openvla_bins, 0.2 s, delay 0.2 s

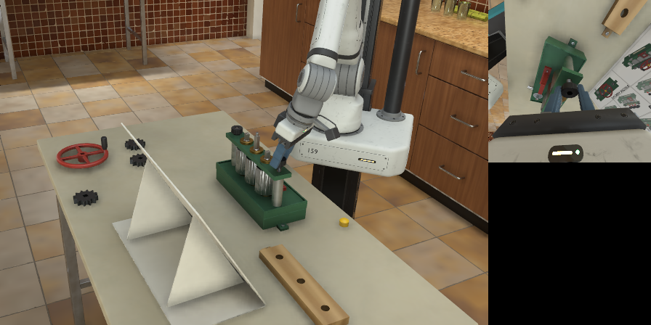R 84 -8 1311, -32 73 60, -54 37 -75, 31. Base. Camera 776, 4 -88 -47

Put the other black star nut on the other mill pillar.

128 131 130 128 128 128 0 128 128 128
